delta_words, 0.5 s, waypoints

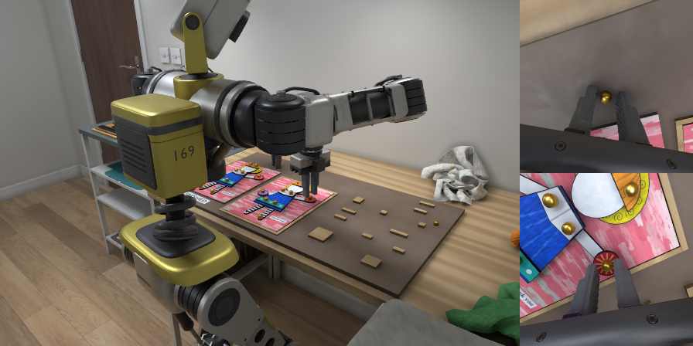R 130 504 1015, 0 100 0, 83 0 55, 19. L 43 531 1302, 0 100 0, 32 0 -95, 25. Base. Camera 555, -1 40 92, 100 3 0

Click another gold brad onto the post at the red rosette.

R right 1 down 11 tipaway 0 L down 2 away 1 tipaway 0 open 1 B500500500
